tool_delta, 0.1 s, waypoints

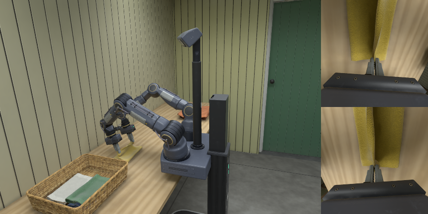R -259 741 1663, 29 95 -10, -89 31 32, 4. L -333 736 1474, 30 95 -11, 89 -32 -33, 3. Base. Camera 1612, -1 28 96, 100 5 0

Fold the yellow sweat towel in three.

R500524512505500500496 L499476516495499500497 B500500500
